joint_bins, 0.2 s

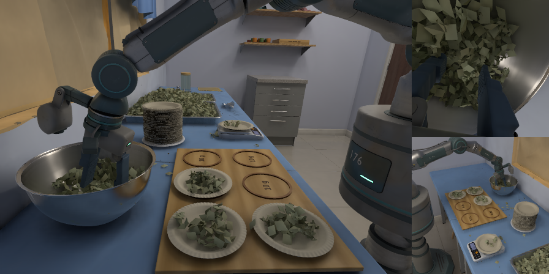R joints -7 70 53 -11 37 117, 841 74 75, 34 -7 -94, 92 -20 35, 65. Torso joints 221. Base. Camera 617 531 342, -6 -94 -33, -100 5 3

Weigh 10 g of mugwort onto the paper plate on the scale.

128 140 100 132 159 144 229 128 128 128 128
